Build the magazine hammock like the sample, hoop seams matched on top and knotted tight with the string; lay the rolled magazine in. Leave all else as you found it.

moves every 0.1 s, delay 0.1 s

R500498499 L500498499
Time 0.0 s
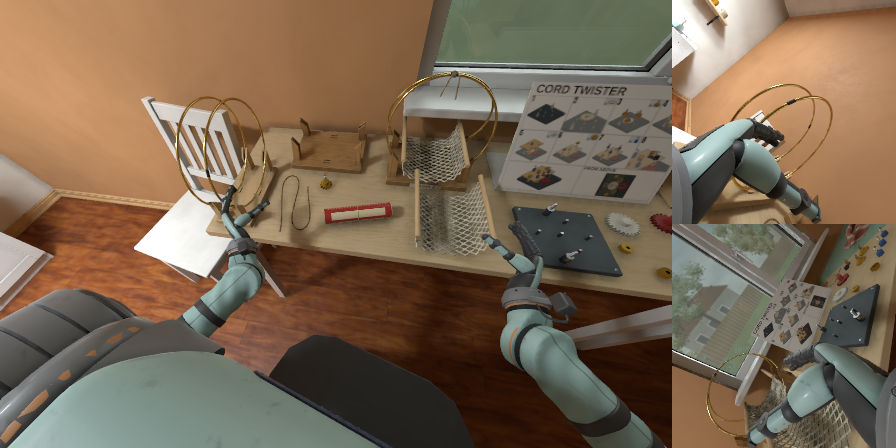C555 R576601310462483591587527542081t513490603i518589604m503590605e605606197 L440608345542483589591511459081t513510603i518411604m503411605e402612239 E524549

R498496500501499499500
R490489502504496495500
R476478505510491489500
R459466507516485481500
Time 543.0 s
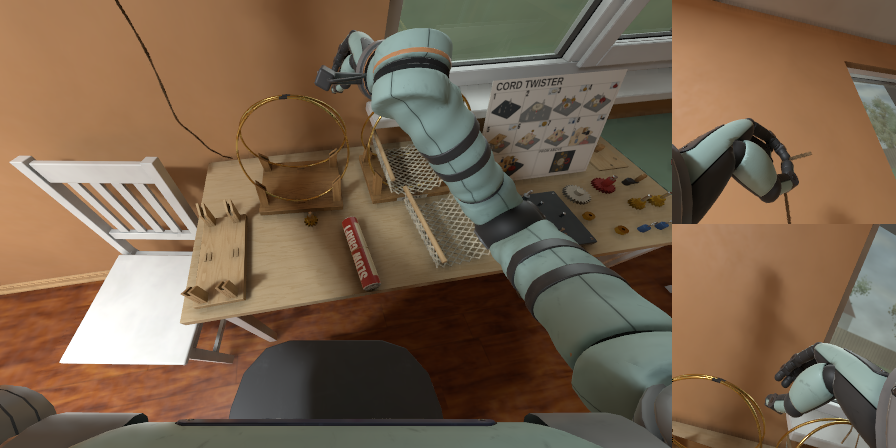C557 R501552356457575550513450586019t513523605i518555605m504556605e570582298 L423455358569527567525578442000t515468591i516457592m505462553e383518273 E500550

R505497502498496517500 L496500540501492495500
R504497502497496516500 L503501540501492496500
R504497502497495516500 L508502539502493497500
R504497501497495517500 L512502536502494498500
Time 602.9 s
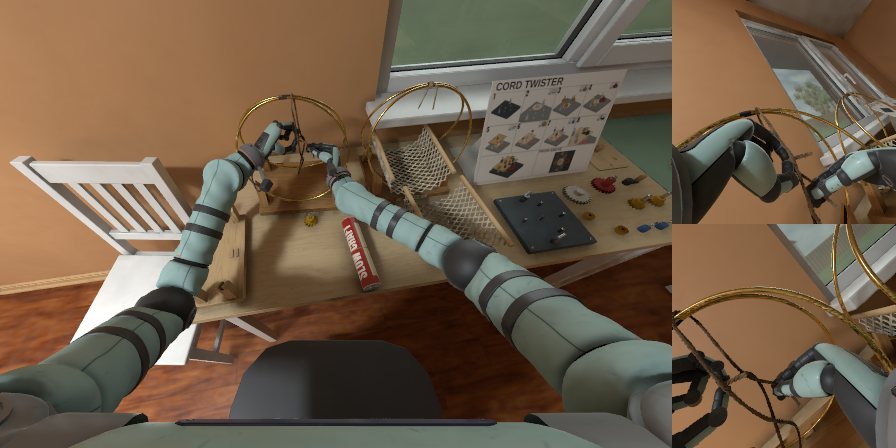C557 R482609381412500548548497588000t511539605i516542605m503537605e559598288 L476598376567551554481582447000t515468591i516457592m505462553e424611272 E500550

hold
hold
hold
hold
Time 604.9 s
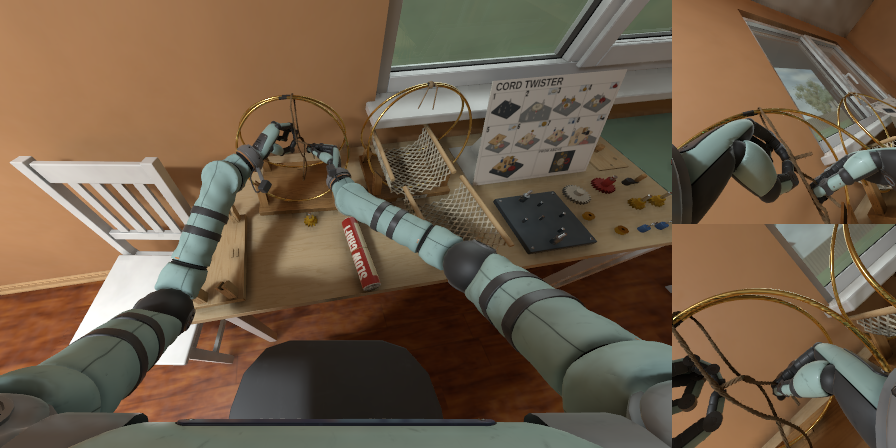C557 R483609380413500549549497587000t511539605i516542605m503537605e560598288 L475598375567550554482582446000t515468591i516457592m505462553e423611271 E500550

R503496493500501500500 L492498496499498500500
R503496492501502500500 L491497495499498501500
R503496492 L491497495
R504496492500501500500 L491498495499499500500
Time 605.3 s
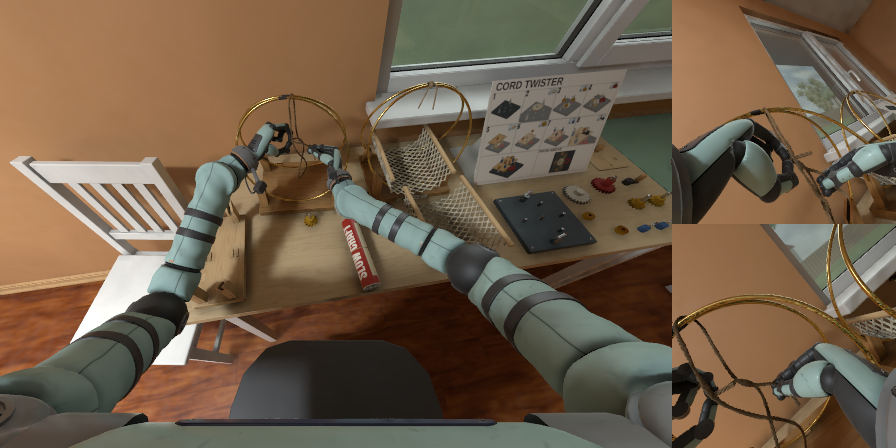C557 R483609378414500550550496586000t511539605i516542605m503537605e561599287 L471597374566552555483581444000t515468591i516457592m505462553e420611270 E500550

R504496493500502500500 L491498495498498500500
R503496493 L491497495
R502496493500501501500 L491497495499499501500
R502497495 L491498495499499501500
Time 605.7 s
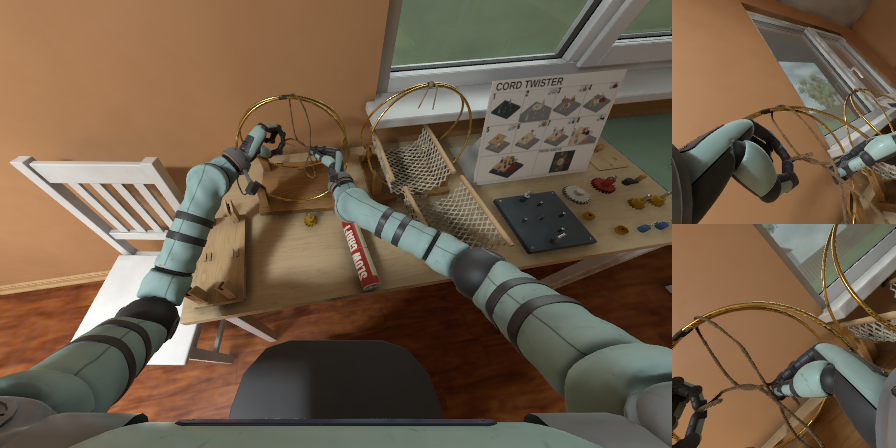C557 R485608376415500552552496585000t511539605i516542605m503537605e564601286 L467597372564553555484580442000t515468591i516457592m505462553e417611268 E500550

L492497496499498501500
L496497497
R501498499 L499498498
hold
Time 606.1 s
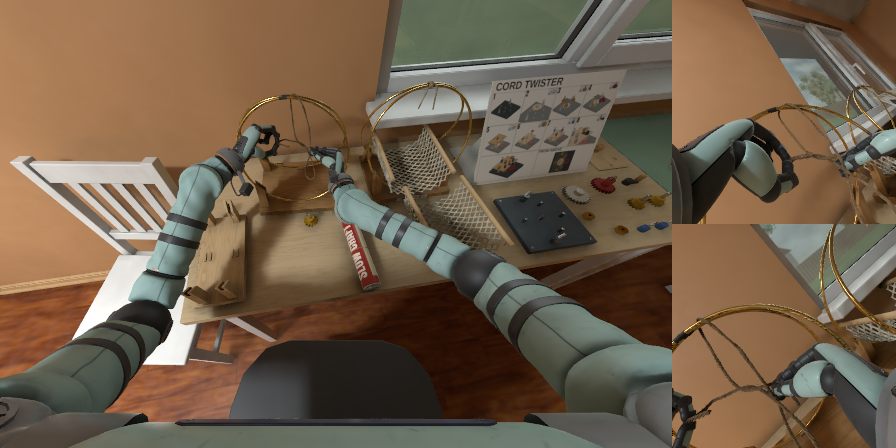C557 R485608375415500553552497585000t511539605i516542605m503537605e565601285 L464597371563554556484579441000t515468591i516457592m505462553e414611266 E500550

hold
L501498499
hold
hold
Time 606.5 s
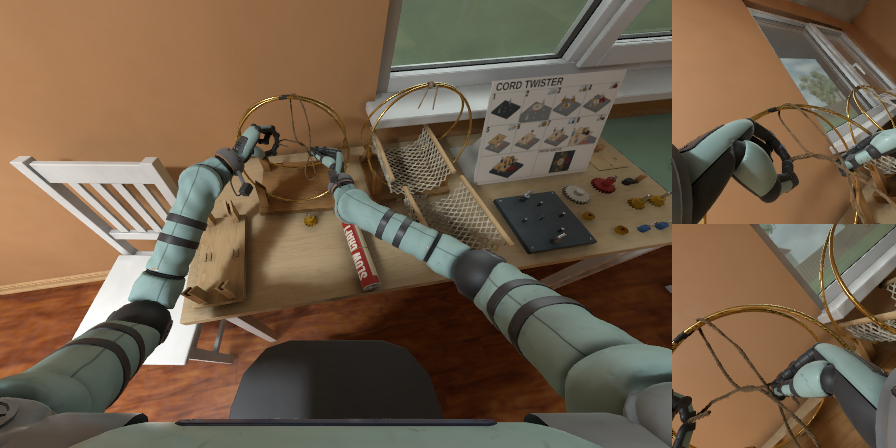C557 R485608375415500552552497585000t511539605i516542605m503537605e565601285 L464597371563554556484579441000t515468591i516457592m505462553e414611266 E500550

R501498500
hold
hold
hold
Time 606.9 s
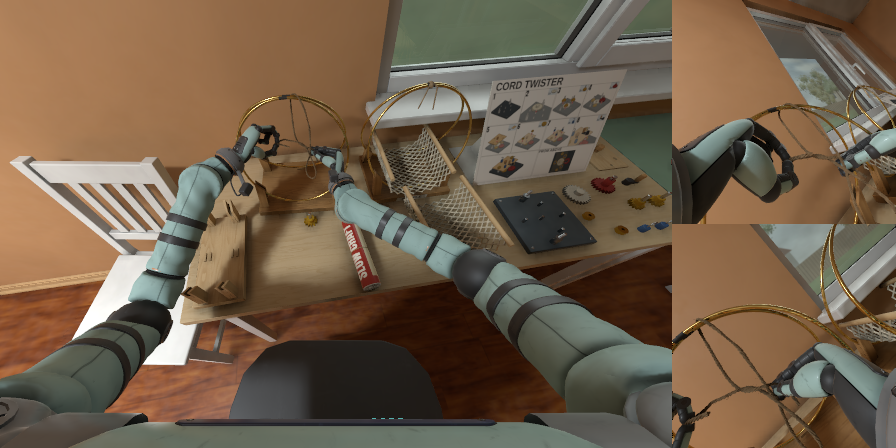C557 R485608375415500552552497585000t511539605i516542605m503537605e565601285 L464597371563554556484579441000t515468591i516457592m505462553e414611266 E500550

hold
hold
hold
R501498498
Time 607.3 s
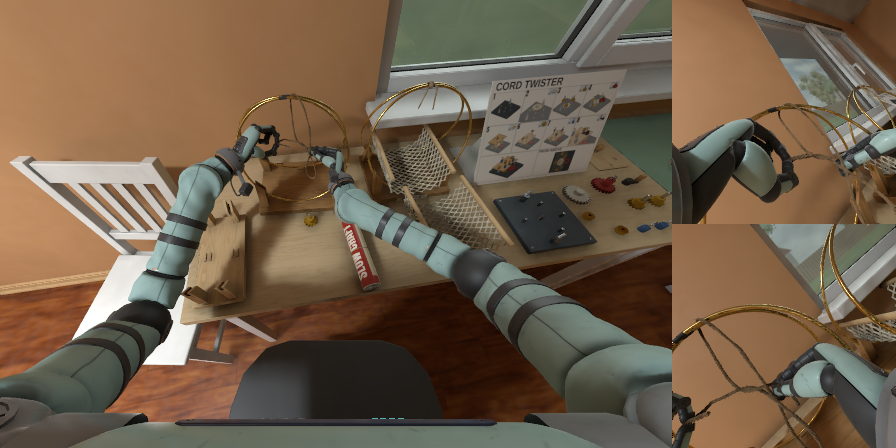C557 R485608375415500552552497585000t511539605i516542605m503537605e565601285 L464597371563554556484579441000t515468591i516457592m505462553e414611266 E500550

R504497494501501499500 L498497496
R507496490501502498500 L494496494499501500500
R509495488501502498500 L493496493499501501500
R509495487500502498500 L493496492499501501500
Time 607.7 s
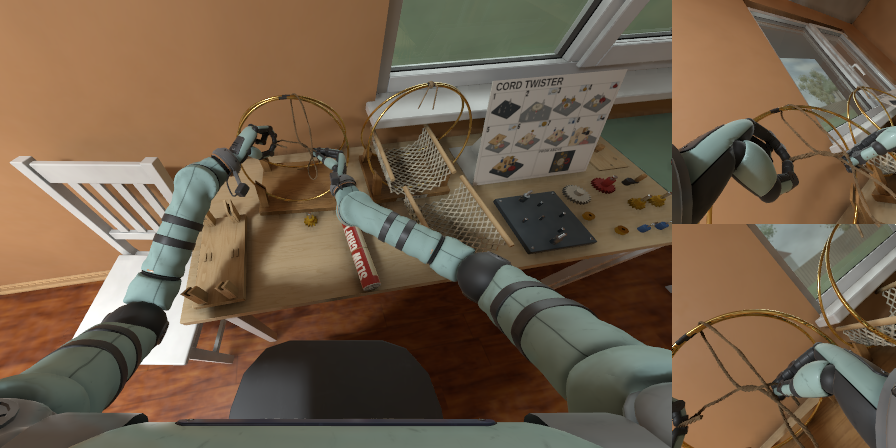C557 R487607373416501554554495584000t511539605i516542605m503537605e567602284 L462596370563555555484578440000t515468591i516457592m505462553e413611265 E500550

R509496488500502498500 L493496493
R508496488501502498500 L493496493500501501500
R508496488 L494496493
R508495488500502499500 L494496493499501501500
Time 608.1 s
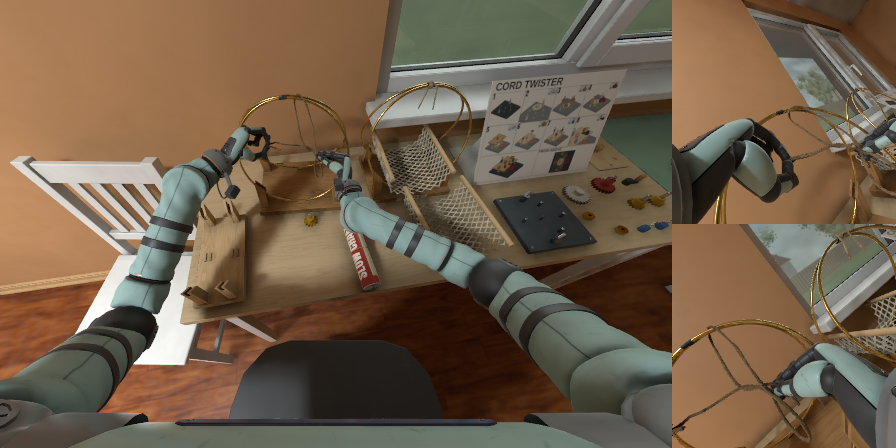C557 R491606368418503557556493582000t511539605i516542605m503537605e572603282 L459595367563556554482578440000t515468591i516457592m505462553e409610263 E500550

R508495488501502498500 L493496493
R508496489501502498500 L494496493
R505497493 L497496495
R502498497 L499497498
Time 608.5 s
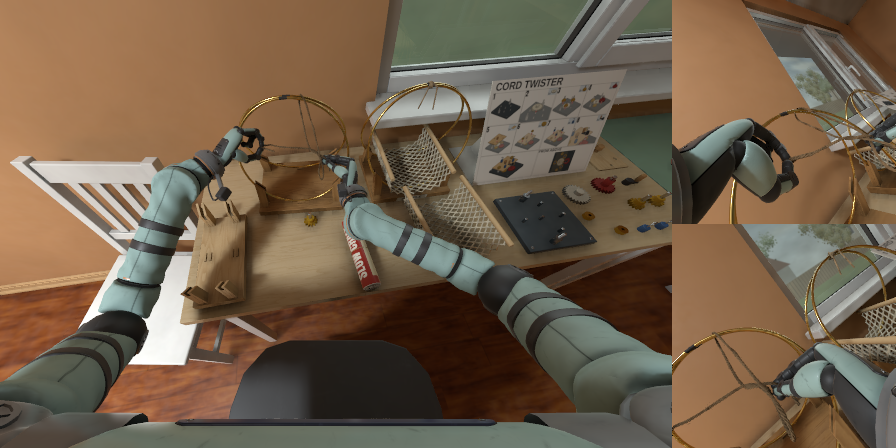C557 R494605363419505559559491581000t511539605i516542605m503537605e576605279 L456594365563557553481577439000t515468591i516457592m505462553e406610261 E500550

hold
hold
hold
hold
R501494497502499497500 L495496496500502501500
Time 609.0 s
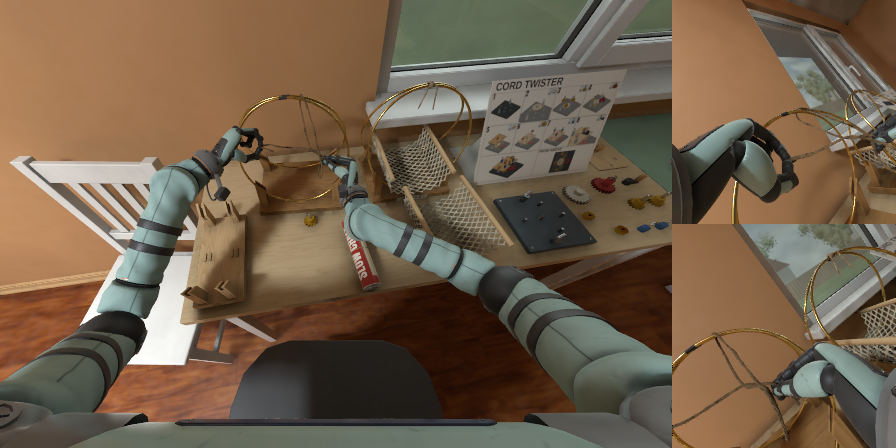C557 R494605363420505559559491581000t511539605i516542605m503537605e576605279 L456594365563557553481577439000t515468591i516457592m505462553e406610261 E500550

R501489495504498494500 L490493494500503502500
R501487494504498493500 L489491493499503502500
R501487495504498492500 L489491493499503502500
R501487495504498492500 L488492493500503502500
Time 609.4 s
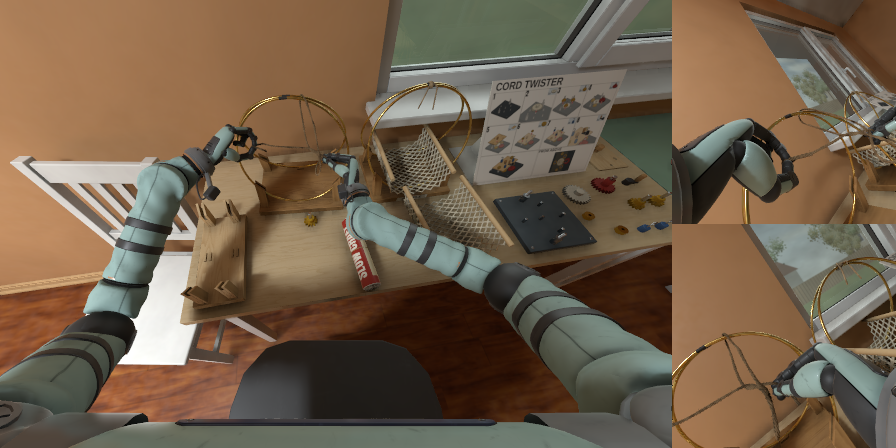C557 R494602362419509558556484581000t511539605i516542605m503537605e579603280 L452592363563559550477576439000t515468591i516457592m505462553e402607261 E500550

R502487494504498493500 L488492494500504502500
R502487494504497493500 L489491494500504502500
R501487495505497493500 L489491493500503502500
R501487495505498493500 L489491493500503502500
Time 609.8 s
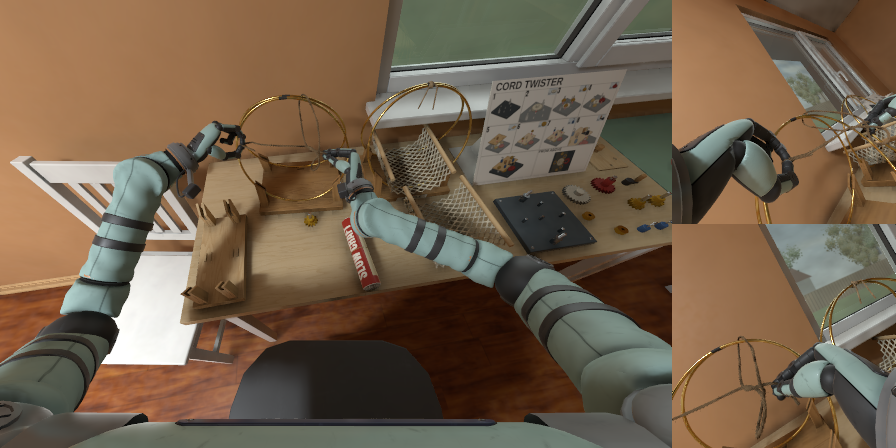C557 R495597360418515556551472582000t511539605i516542605m503537605e583599282 L447589360564561547472575441000t515468591i516457592m505462553e397604260 E500550

R502487494504498493500 L489491493500503502500
R501487494504498492500 L489491494500503502500
R501488495504498492500 L488491494499503502500
R501488495504498494500 L489492493499503501500
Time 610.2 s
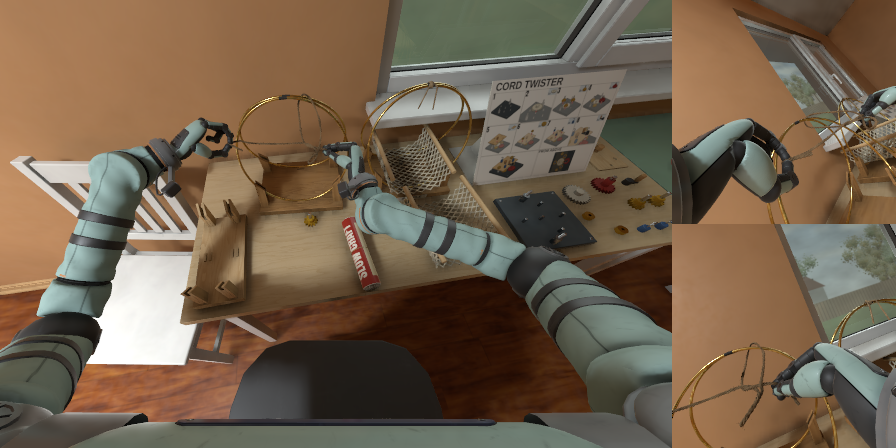C557 R495592358419521554544461581000t511539605i516542605m503537605e586595284 L442586358564563544467574442000t515468591i516457592m505462553e393601259 E500550

R502489496504498495500 L490493493500503501500
R501493497502499497500 L494494496500502501500
R501497498
hold
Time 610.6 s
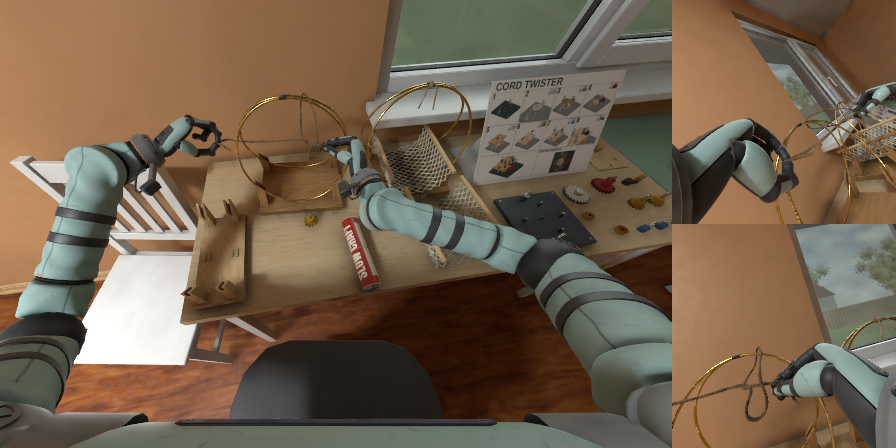C557 R495589357419525554539454580000t511539605i516542605m503537605e589592286 L437584356565564541463573443000t515468591i516457592m505462553e390599258 E500550

hold
hold
hold
R499491499502500497500 L494492497502501501500
R497483499505500494500 L488486496503502501500
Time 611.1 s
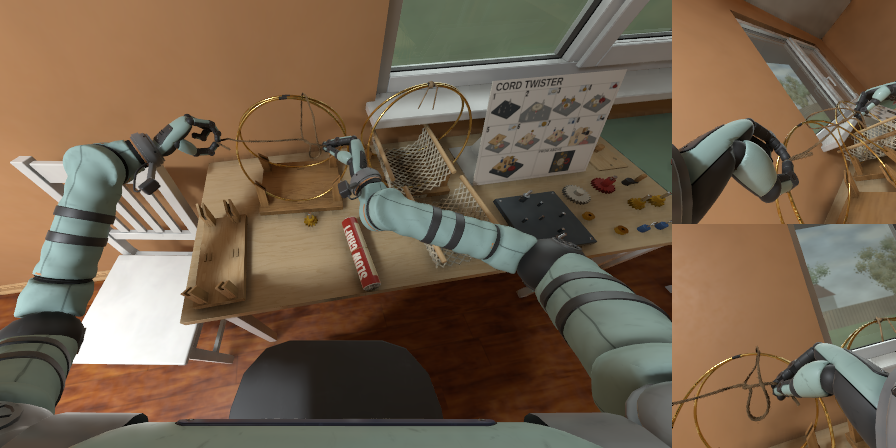C557 R495589356419525554539454580000t511539605i516542605m503537605e589592286 L437584356565564541463573443000t515468591i516457592m505462553e389598259 E500550

R496479499506500492500 L486484496503503501500
R496479499505500492500 L486484496502503502500
R497479499505501493500 L486484495502503502500
R497479498506501493500 L486484495503502501500
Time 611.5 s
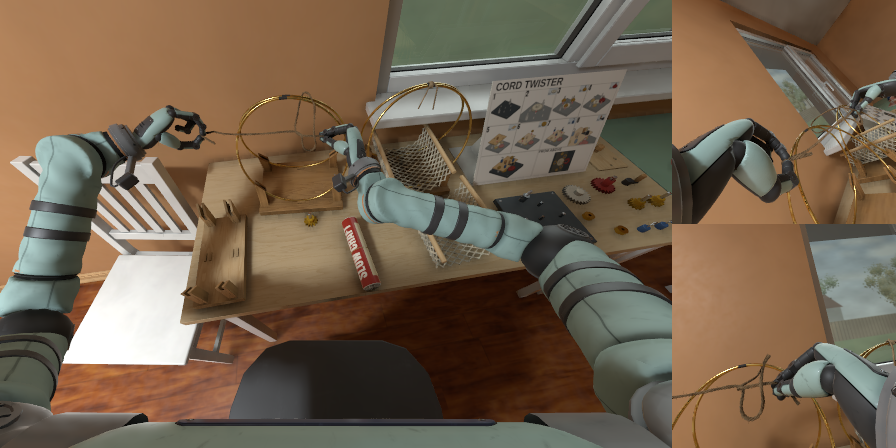C557 R494582357422529555534446577000t511539605i516542605m503537605e589586290 L432579355565564541460575447000t515468591i516457592m505462553e387595259 E500550

R497479498506500493500 L486484496503502501500
R496479499505500493500 L486484496503503502500
R496480499505500492500 L486484496503503502500
R497480499506501492500 L486483496503502501500
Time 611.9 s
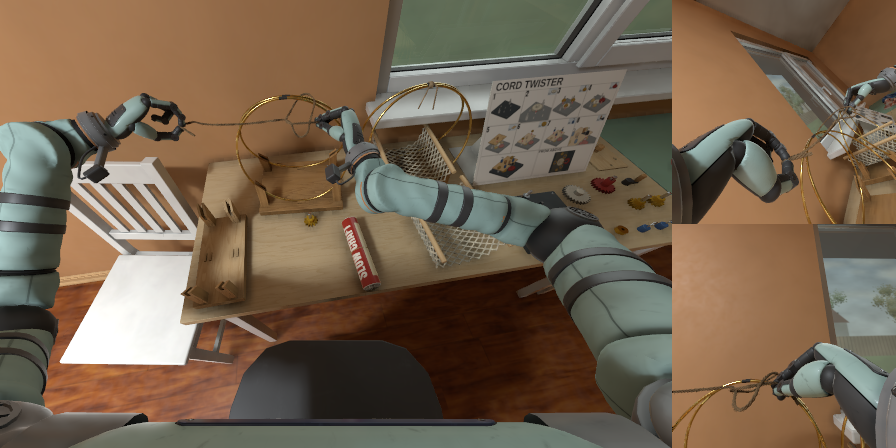C557 R492574357426533559528436572000t511539605i516542605m503537605e588580294 L425573353565564541457576451000t515468591i516457592m505462553e384591260 E500550

R498480501506501493500 L487483495503502501500
R499480503506501494500 L488483496503503502500
R501481505505502495500 L490483498503502502500
R502483508505503495500 L493482500504501501500
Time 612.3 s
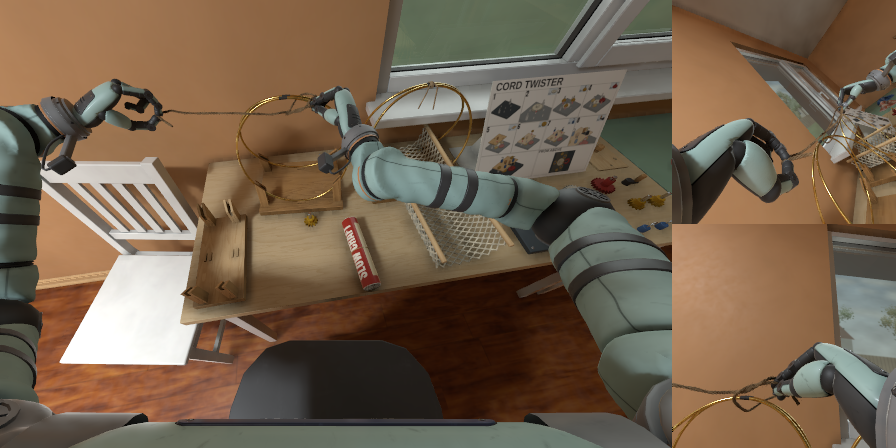C557 R490565358431536563521427565000t511539605i516542605m503537605e588573297 L418565352566563541453577457000t515468591i516457592m505462553e382587261 E500550

R503484510506504495500 L496482502504501500500
R503483510506504496500 L498481503504501500500
R503484510505504496500 L499481503504501500500
R503484510505503496500 L498481503505501500500
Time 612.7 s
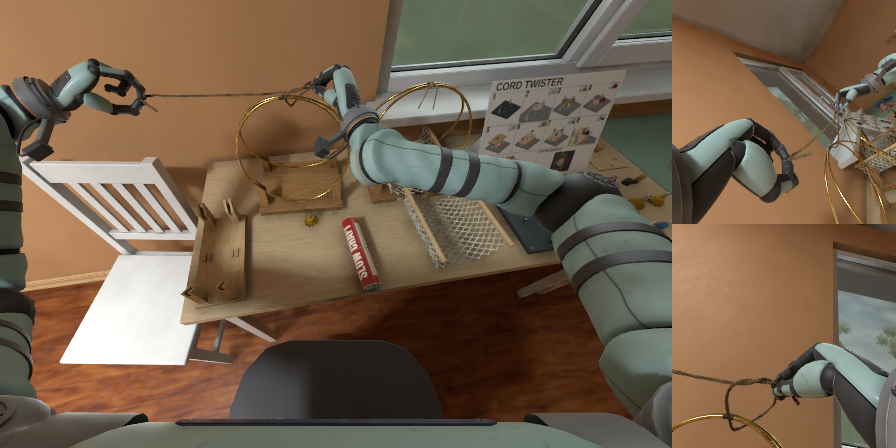C557 R491558362437535569518420557000t511539605i516542605m503537605e586568300 L415558353566561544451579462000t515468591i516457592m505462553e381584264 E500550

R503484510505503496500 L498482503505501500500
R504484510506504495500 L499482503504501500500
R504484510506504495500 L499482503504500500500
R503484510505504496500 L499483503504500500500
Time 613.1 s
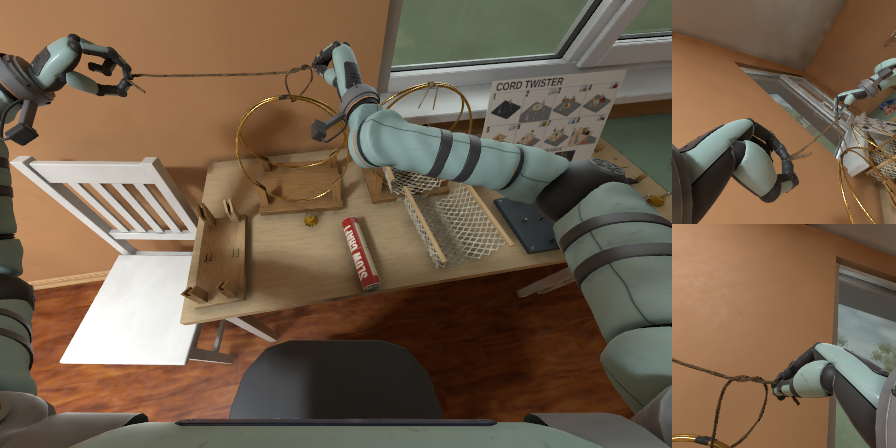C557 R492552368443534575515415550000t511539605i516542605m503537605e585563301 L414550355567558546451581469000t515468591i516457592m505462553e382580268 E500550

R503484510505503496500 L499489501503500500500
R503486509505503496500
R503491505
hold
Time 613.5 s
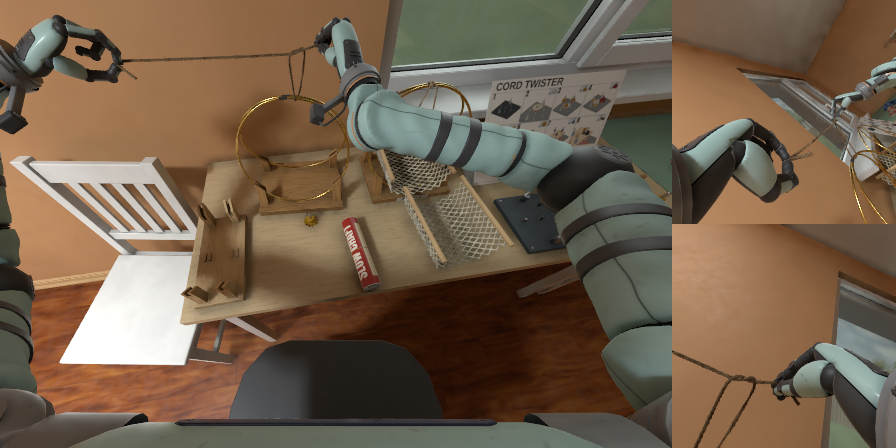C557 R493546373450532580511410543000t510539604i516542605m503537605e583559303 L413546356567556549451582472000t515468591i516457592m505462553e382579270 E500550

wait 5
R502499498
hold
hold
hold
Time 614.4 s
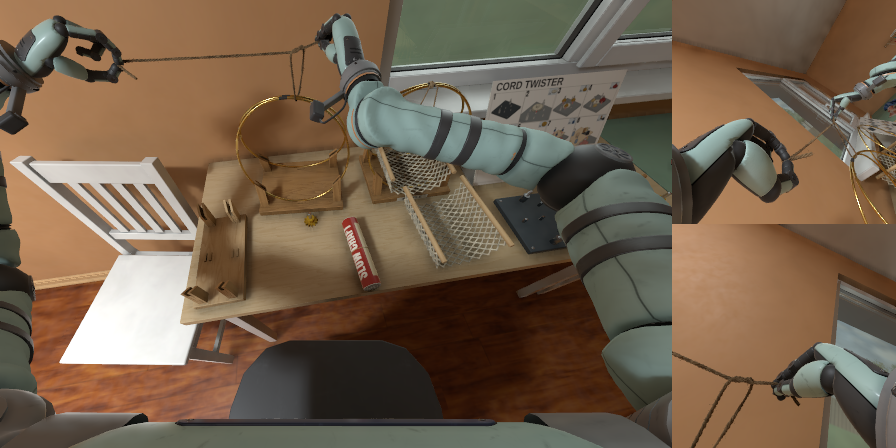C557 R494545373450531581512410542000t510539604i516542605m503537605e583559303 L413546356567556549451582472000t515468591i516457592m505462553e382579270 E500550

R502500503500498500500 L497499495499499500500
R503501506498497501500 L492500490498498500500
R504502507497497501500 L491501488498498500500
R504502507498496500500 L490501488498497500500
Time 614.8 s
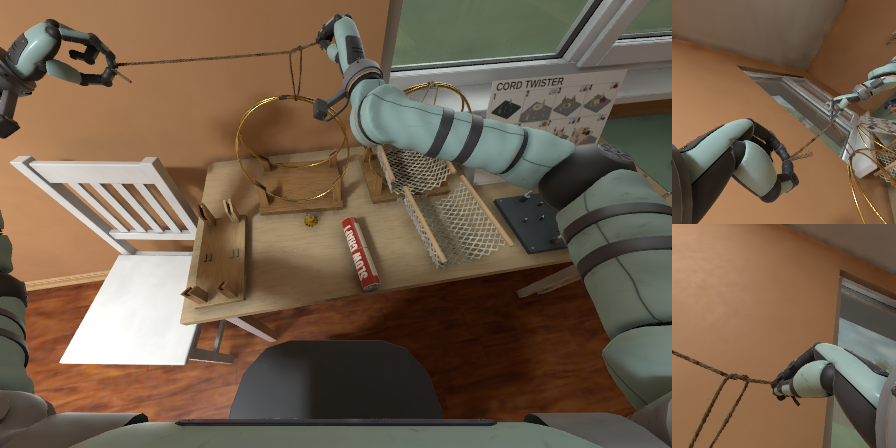C557 R494546375447533579511411544000t510539604i516542605m503537605e583559302 L411547353566557549451582469000t515468591i516457592m505462553e381579267 E500550

R504502508498496500500 L490502489498497500500
R504501508498496501500 L491502489498497500500
R504501508498496501500 L491501489498498500500
R504502507498497501500 L490501488498498500500
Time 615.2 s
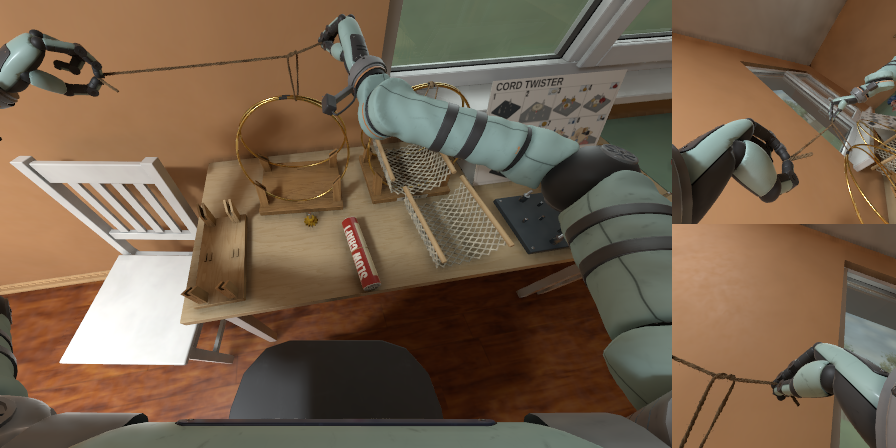C557 R495548379443535575509412547000t510539604i516542605m503537605e584559302 L407549350564559550453581465000t515468591i516457592m505462553e378580262 E500550

R504500503498498501500 L490501488498497500500
R503498500 L491501489498497500500
L494499493
L498498496t501493496
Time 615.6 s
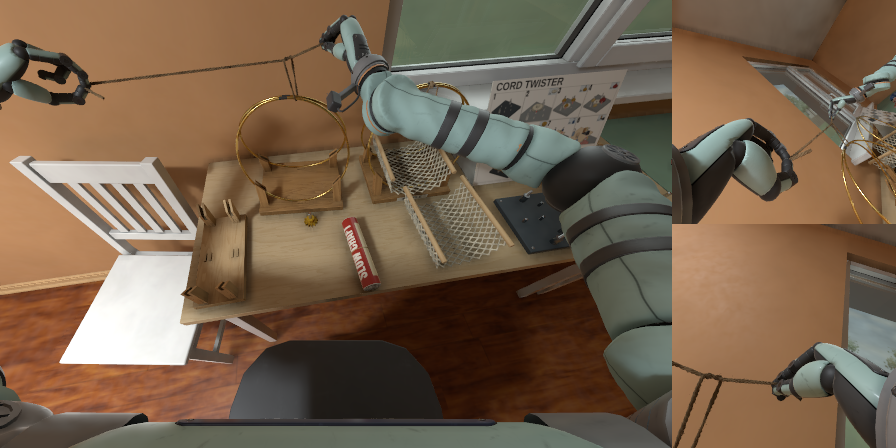C557 R495549381441536572508414550000t511539605i517543606m503537605e585559302 L402550345562560551455580460000t515466591i516457592m505462553e376581256 E500550

hold
hold
R499505503501502499500 L501504496499500500500
R496512507501503498500 L503510494499499501500
R495514508501503497500 L504513494499499501500
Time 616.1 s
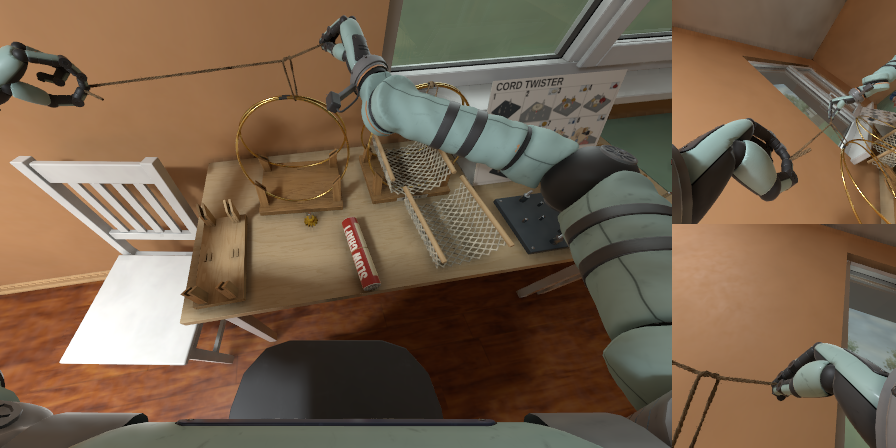C557 R495550382442536573508413549000t511539605i517543606m503537605e583560302 L402551345562561550454579460000t515466591i516457592m505462553e376581255 E500550

R494515508501503497500 L505514495499499501500
R494516509501504498500 L506514495499499502500
R495515509501504498500 L505514494
R498512508501503498500 L504513493499500501500
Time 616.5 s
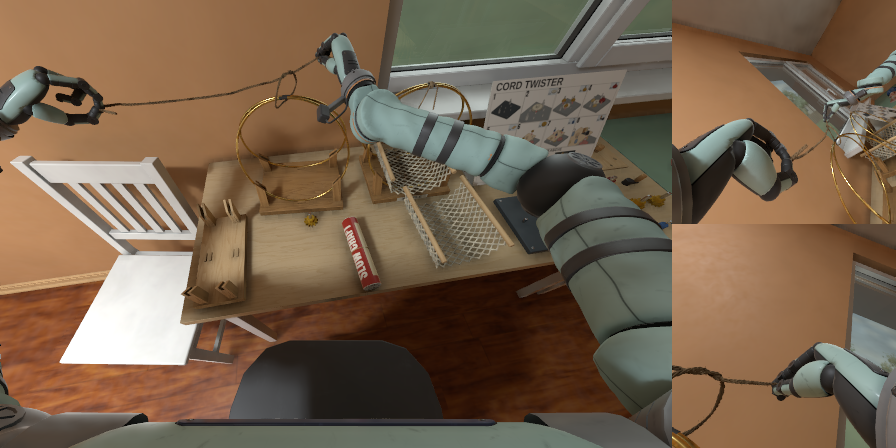C557 R492557387447537576507413548000t511539605i517543606m503537605e578564303 L404558343559563550454578458000t515466590i517458592m505462553e377585251 E500550

R501508507500503499500 L502511493499499501500
R503505506500504499500 L501508493
R503503505 L499506493
R504502505500503500500 L498504493501499499500
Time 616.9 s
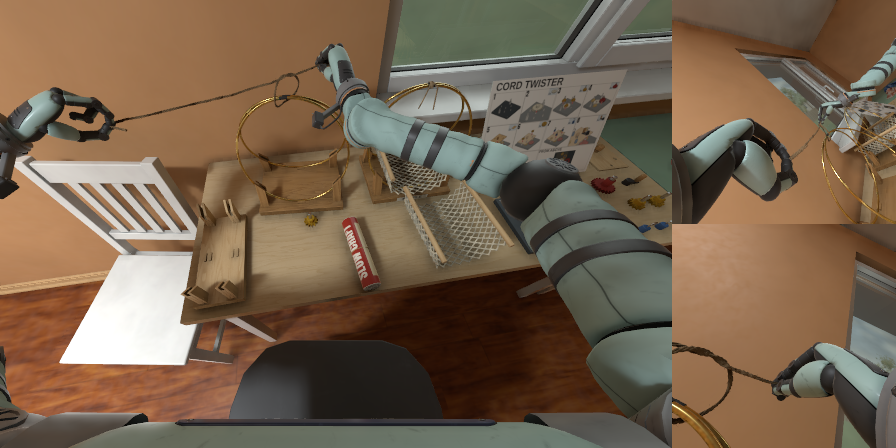C557 R492562390451538578507412547000t511539605i517543606m503537605e573566304 L404563341558564551453577456000t515466590i517458592m505462553e378589247 E500550

R505501505500504500500 L498503493
R506501505500503500500 L498503493501499499500
R505501505500503500500 L497503493501499498500
R505502505500503500500 L497503493
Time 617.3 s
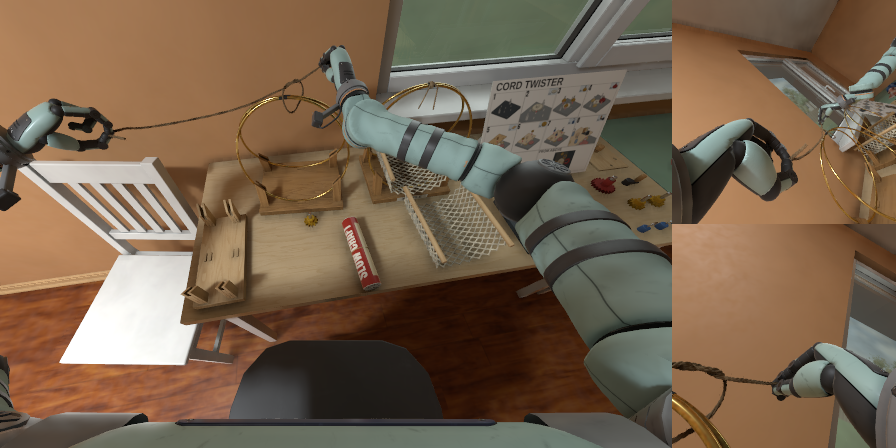C557 R494564393455538581509412547000t511539605i517543606m503537605e572567304 L403566338558562552455578456000t515466590i517458592m505462553e378591244 E500550

R505502505500503500500 L497503493500499499500
R506502506500503500500 L497503493501499499500
R506501505500503500500 L498503493501499499500
R503500502 L498503493501499499500
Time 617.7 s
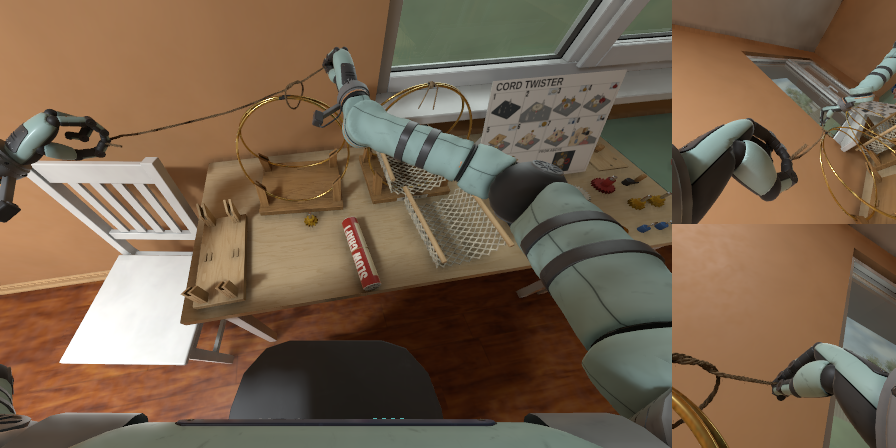C557 R496566397459539583511412546000t511539605i517543606m503537605e570567304 L401568335559561554458580457000t515466590i517458592m505462553e379594241 E500550

L497502494
L498500496500500499500
L500499498
hold
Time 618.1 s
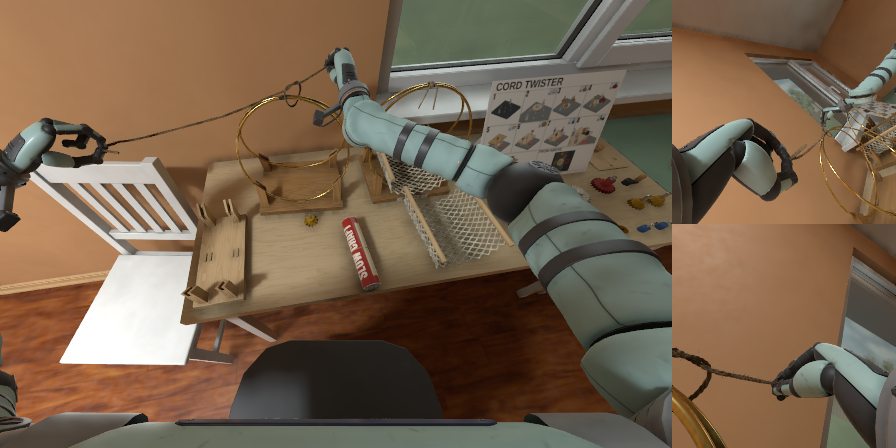C557 R496566397460539583512412546000t511539605i517543606m503537605e569568304 L400570333559559555459580457000t515466590i517458592m505462553e380595239 E500550

hold
hold
hold
R500498501 L504498491
R499499503500500499500 L507499483
